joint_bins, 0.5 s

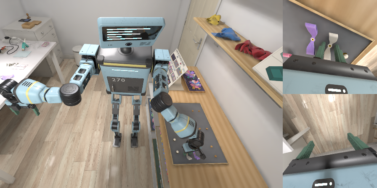R joints 108 -2 85 98 91 95 84, 376 -580 227, 0 0 -100, 0 100 0, 110. L joints 106 -9 120 76 -94 -59 126, 508 454 20, 0 0 -100, 21 -98 0, 30. Torso joints 461. Base. Camera 929 58 969, -72 6 -69, 1 100 8

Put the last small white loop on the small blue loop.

128 128 128 128 128 128 128 255 130 127 127 130 128 127 127 1 128 128 128 128
